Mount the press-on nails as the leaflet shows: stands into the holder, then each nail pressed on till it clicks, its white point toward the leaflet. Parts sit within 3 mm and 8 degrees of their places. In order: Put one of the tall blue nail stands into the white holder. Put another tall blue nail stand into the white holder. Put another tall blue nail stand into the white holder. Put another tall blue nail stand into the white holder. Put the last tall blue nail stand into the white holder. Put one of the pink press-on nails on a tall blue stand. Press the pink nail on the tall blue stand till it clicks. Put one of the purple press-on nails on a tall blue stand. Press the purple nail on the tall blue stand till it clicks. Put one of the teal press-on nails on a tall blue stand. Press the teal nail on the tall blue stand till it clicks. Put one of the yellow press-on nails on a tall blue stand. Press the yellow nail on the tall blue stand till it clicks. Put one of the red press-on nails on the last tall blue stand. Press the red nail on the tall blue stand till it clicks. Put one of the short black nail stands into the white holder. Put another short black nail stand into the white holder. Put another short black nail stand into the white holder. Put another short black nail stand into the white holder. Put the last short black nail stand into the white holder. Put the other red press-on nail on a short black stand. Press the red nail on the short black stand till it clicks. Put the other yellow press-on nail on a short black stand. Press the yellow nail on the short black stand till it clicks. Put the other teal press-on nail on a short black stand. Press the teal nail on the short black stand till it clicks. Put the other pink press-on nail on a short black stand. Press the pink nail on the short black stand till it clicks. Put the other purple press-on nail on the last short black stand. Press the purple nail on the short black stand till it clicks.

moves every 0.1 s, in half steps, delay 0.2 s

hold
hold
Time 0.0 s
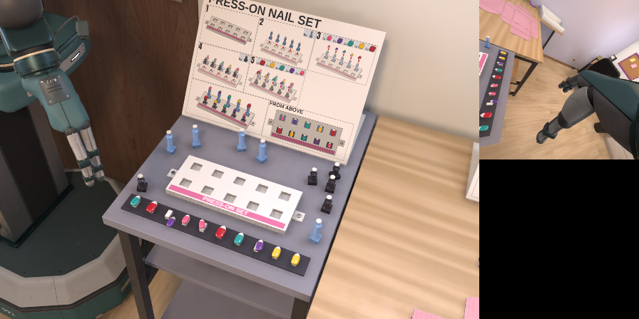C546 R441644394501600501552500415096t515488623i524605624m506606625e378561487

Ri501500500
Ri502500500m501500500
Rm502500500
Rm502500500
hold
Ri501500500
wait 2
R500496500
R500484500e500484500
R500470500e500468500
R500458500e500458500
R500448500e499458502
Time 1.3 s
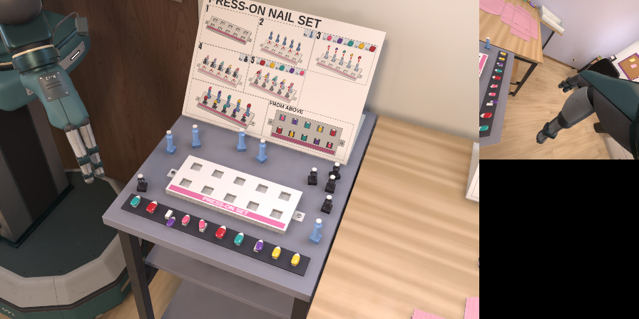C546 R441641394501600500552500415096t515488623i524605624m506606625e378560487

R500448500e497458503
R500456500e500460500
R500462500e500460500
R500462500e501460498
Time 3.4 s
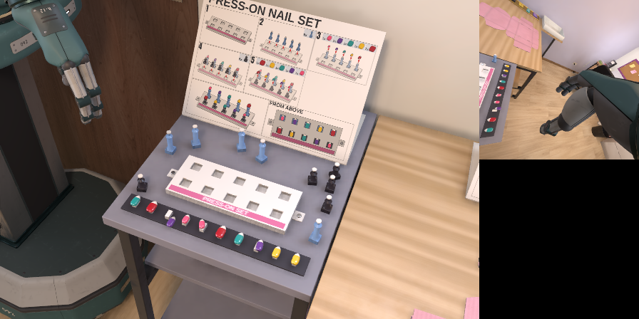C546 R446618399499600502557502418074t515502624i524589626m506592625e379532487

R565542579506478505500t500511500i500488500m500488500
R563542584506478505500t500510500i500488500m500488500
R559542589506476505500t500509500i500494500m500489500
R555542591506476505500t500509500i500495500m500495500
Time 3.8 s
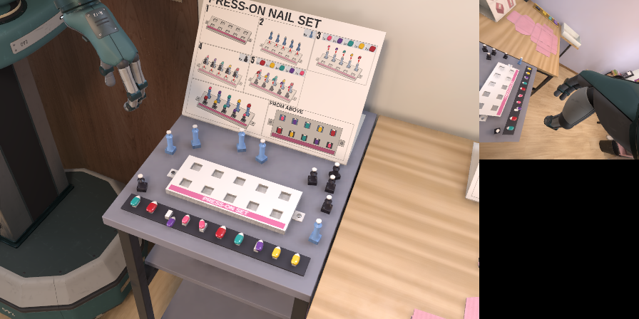C546 R458627414495600506569508428044t515516624i524574626m506577625e383533486

R550542594505476507500t500503500i500498500m500496500
R544540598505476507500t500503500
R539540601507476508500t500504499i500497499m500496499
R535540603507476508500t500502500i500500499m500499500
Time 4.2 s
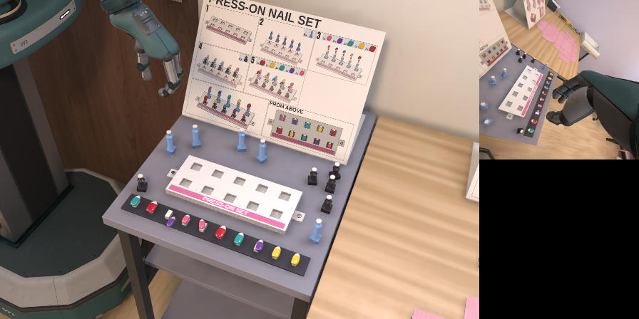C546 R469636433489599508580514442029t515524625i524568626m506569625e387533486

R529540604505476507500
R522542606505476507500i500501500
R517540606504476508500
R511540607504476508500
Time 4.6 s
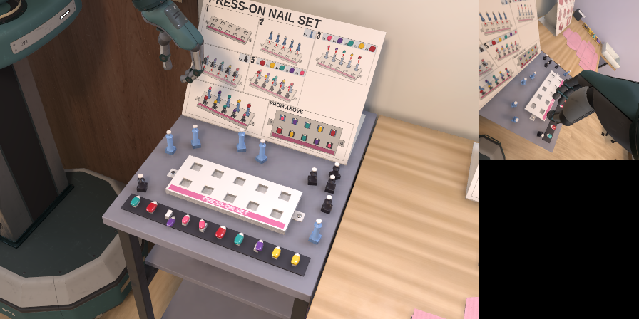C546 R474645454481598508589521458026t515526624i524567625m506567625e392534488

R505536599504478508500
R501530588502480507500
R500522567502484504500
R499516548502490504500
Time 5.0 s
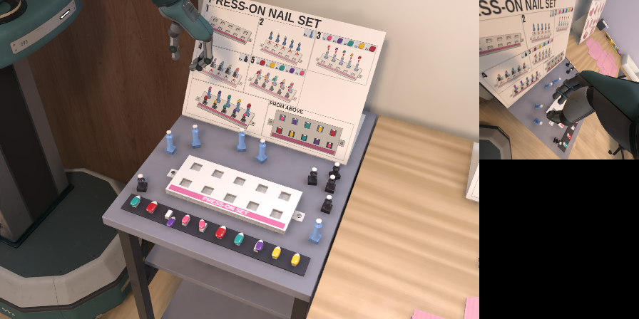C546 R476653474474596507593527475026t515526625i524567625m506567625e397536491

R499510530502494501500
R499504517
hold
hold
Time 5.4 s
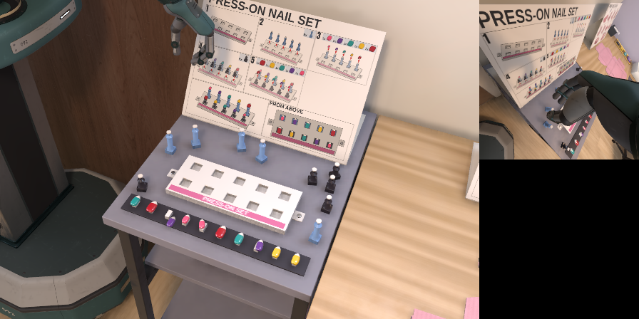C546 R475656482472596505594529482026t515526625i524567625m506567625e400536493

hold
B500500498
B500500491
B500500480
B500500468
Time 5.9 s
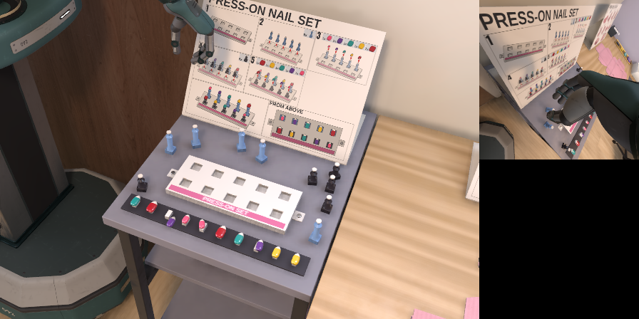C546 R475656483472596505594529482026t515526625i524567625m506567625e399536493

B500500457
B501500447
R500500497 B501500438
B501500431
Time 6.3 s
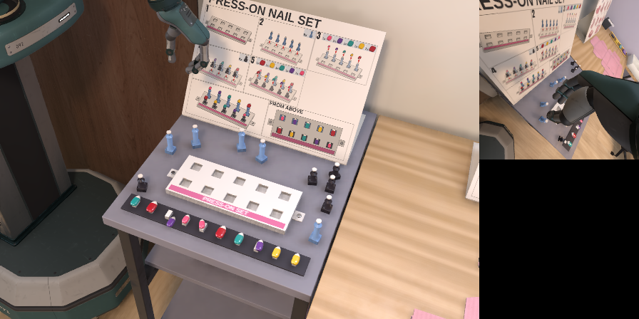C546 R473656472472596508592529474026t515526625i524567625m506567625e398536490

B500500427
B500500424
B500500422
B501500422
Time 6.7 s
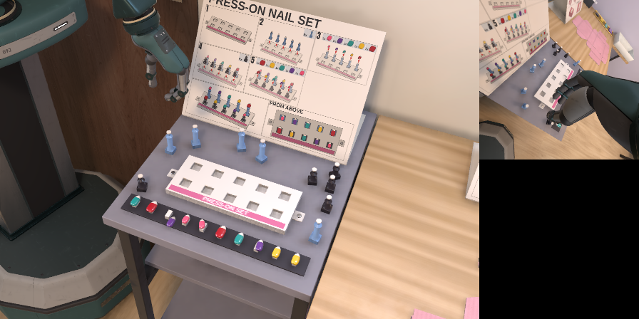C546 R464656449474596513585529456026t515526625i524567625m506567625e395536481

B501500425
B501500430
B500500435
B500500442
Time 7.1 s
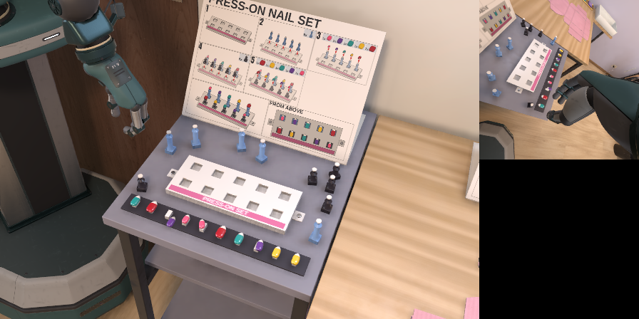C546 R449656426478596519572529437026t515526625i524567625m506567625e388536473

B500500452
R500500500 B501500463
B501500474
B500500485
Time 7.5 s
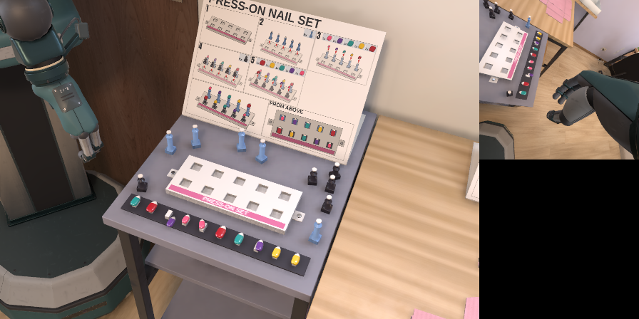C546 R433656411482596522560529425026t515526625i524567625m506567625e382536468

R502500501 B503500499
B513500518
B525501536
R503504497502498501500 B534502548
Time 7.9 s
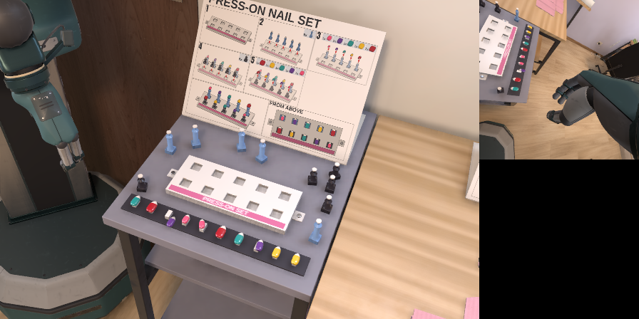C546 R429656407483596523556529423026t515526625i524567625m506567625e381536467

B534502547
B526501535
B512500516
R496496502
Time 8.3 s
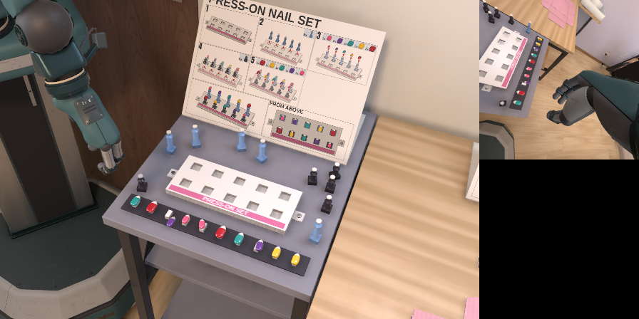C546 R447656406480596521566529431026t515526625i524567625m506567625e391536458

hold
hold
hold
hold
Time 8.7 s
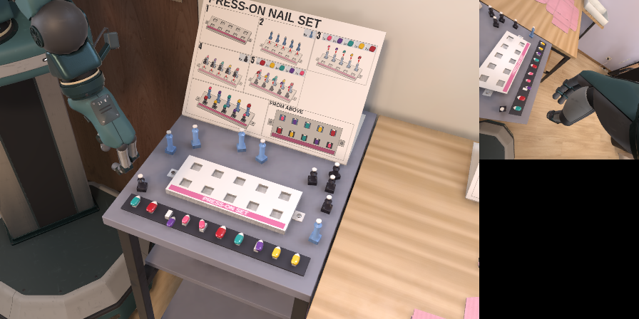C546 R450656406479596520568529433026t515526625i524567625m506567625e394536456

hold
R505508517500498500500t500497500i500503501m500504500
R511520537502494501500
R518532561503488503500i500503500
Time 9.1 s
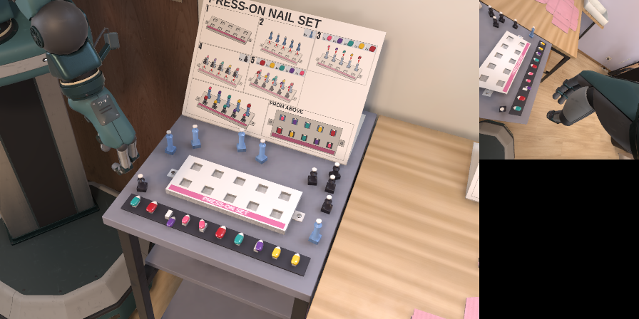C546 R450656406479596520568529433026t515526625i524567625m506567625e394536457

R522540577504486501500
R526546588504484501500
R528548592504482501500
R528548592504480501500
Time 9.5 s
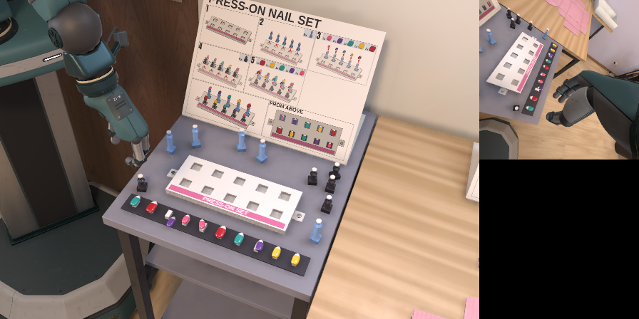C546 R453662417477595521573531439032t515523625i524570625m506571625e397537458

R528548592503480503500
R530550594503480503500
R528552595505480504500
R527552591503482503500
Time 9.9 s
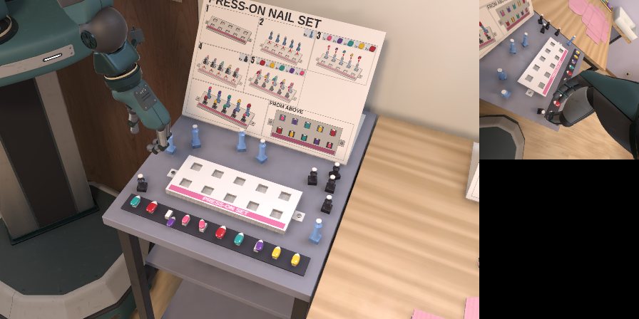C546 R458673436472594519580534451033t515523625i524571625m506571625e406539460

R524550584503484503500
R520542568502486501500
R515532545502490501500
R508520525
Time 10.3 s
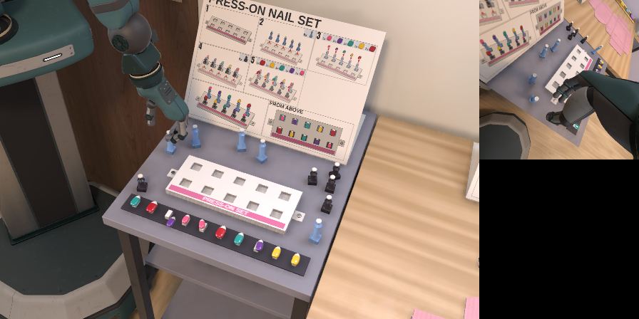C546 R463684454467593518585537464033t515523625i524571625m506571625e418545463

R504510511
hold
R500500503
hold
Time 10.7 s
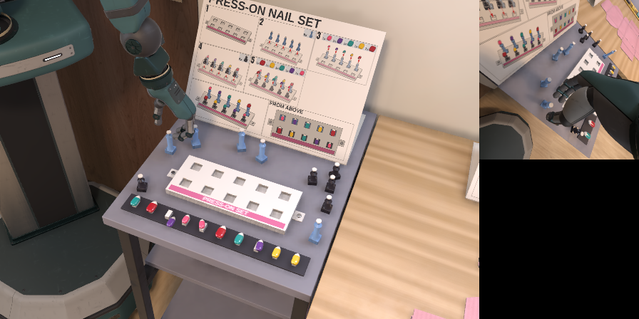C546 R465689460465592517587538468033t515523625i524571625m506571625e423548465

hold
R499516502t500506500i500496500m500495500
R497532503
R499534502t500506500i500496500m500495500
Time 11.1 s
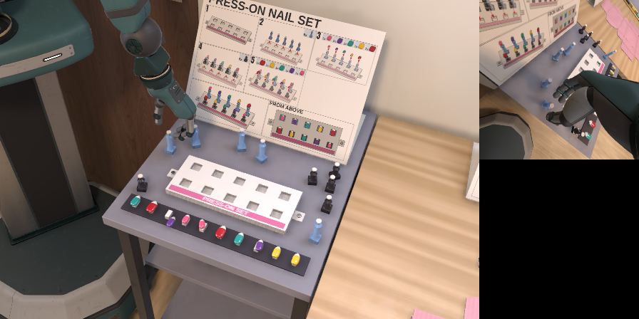C546 R465689460465592517587538468033t515523625i524571625m506571625e423548465

R500526500t500505500i500496500m500495500
R500516500t500505500i500496500m500495500
R500508500t500504500i500496500m500495500
Rt500505500i500495500m500495500
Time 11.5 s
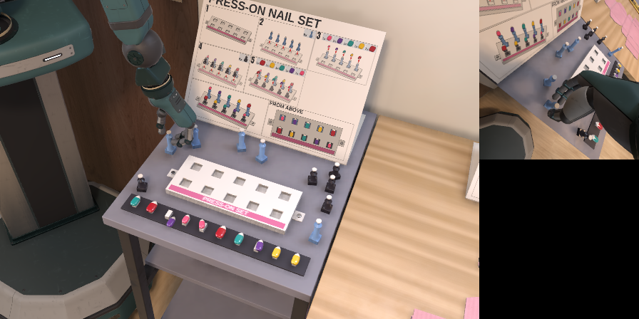C546 R465695461465592517587538468019t515530625i524565625m506564626e428553464

R500500500t500505500i500496500m500495500
Rt500505500i500495500m500495500
Rt500500499i500495500m500499499
Rt500500499i500495500
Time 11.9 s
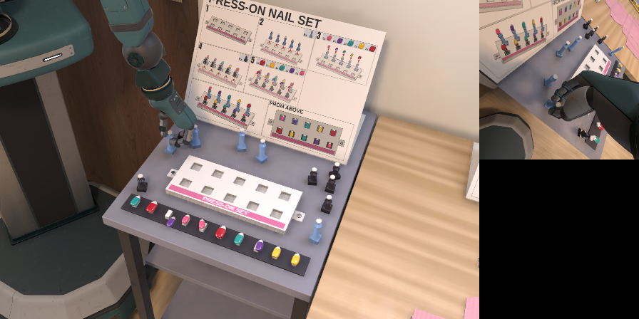C546 R465696461466592517587538468010t515535625i524560625m506559626e429553464

R500498500t500506499i499500500m500497499
R504486495t500507499
R512472489498500499500
R530466473t500504499i500498499
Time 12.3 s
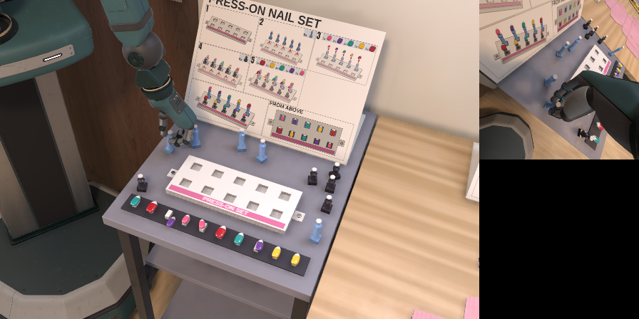C546 R465696461465592517587538468008t515535625i524558626m506558625e429553464

R547470455497498500500
R556480447496498499500
R556490447
R543500460
